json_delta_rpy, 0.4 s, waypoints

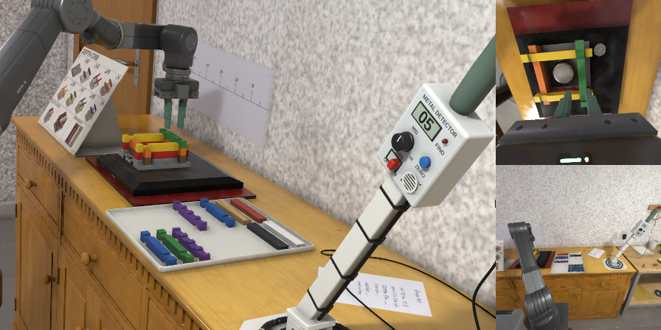R 682 296 152, 0 -1 -100, 100 2 0, 26. Base. Camera -39 -1327 559, 49 83 -27, 87 -48 10

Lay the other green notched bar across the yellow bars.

{"arm": {"position": {"x": -53.6, "y": -136.2, "z": 15.0}, "rotation": {"roll": 0.0, "pitch": 0.0, "yaw": -0.1}}, "base": {"forward": 0.0, "left": 0.1, "turn_left": 0.0}}
